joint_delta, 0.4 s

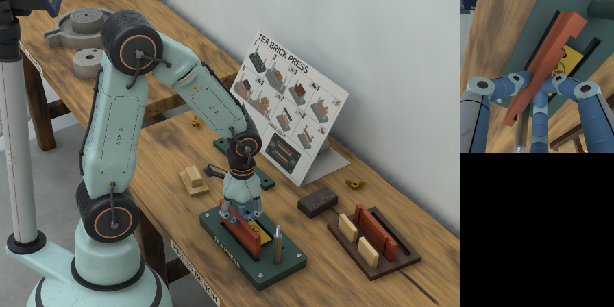R joints 36 2 138 11 33 -20, 228 -174 908, -1 1 -100, 91 -41 -1, 7, tips 0 -16 146, 6 8 142, -5 8 142. Torso joints 227. Base. Camera -746 -792 2060, 64 43 -63, 55 -84 -1

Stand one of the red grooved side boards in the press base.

R525523490547513440505t500525485i480484483m520484483 B500500500
